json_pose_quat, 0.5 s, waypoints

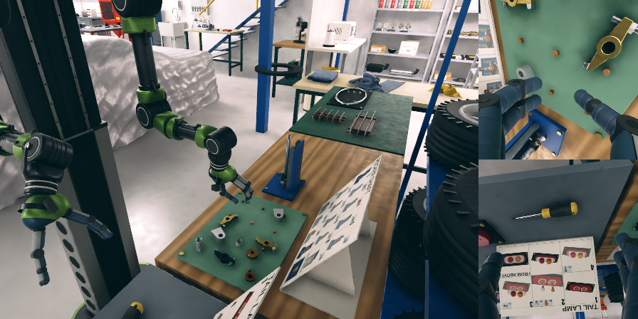R 335 -290 1079, 57 0 -82, 0 100 0, 126, tips 0 -75 146, 12 74 147, -12 74 147. L 473 197 966, 48 22 -85, -86 -6 -50, 37, tips 0 27 145, 12 -27 147, -12 -27 147. Base. Camera 875 -511 1581, -44 75 -49, 86 51 1
{"right": {"position": [0.335, -0.290, 1.079], "rotation": [0.300, -0.001, 0.954, 0.002], "gripper": 0.126, "thumb": [0.000, -0.075, 0.146], "index": [0.012, 0.074, 0.147], "middle": [-0.012, 0.074, 0.147]}, "left": {"position": [0.473, 0.197, 0.966], "rotation": [0.252, -0.718, 0.639, -0.111], "gripper": 0.037, "thumb": [0.000, 0.027, 0.145], "index": [0.012, -0.027, 0.147], "middle": [-0.012, -0.027, 0.147]}, "base": [0.000, 0.000, 0.000]}

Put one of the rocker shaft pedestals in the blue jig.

{"left": {"position": [0.475, 0.076, 0.952], "rotation": [0.052, -0.915, 0.400, -0.022], "thumb": [0.000, 0.028, 0.146], "index": [0.012, -0.027, 0.146]}}
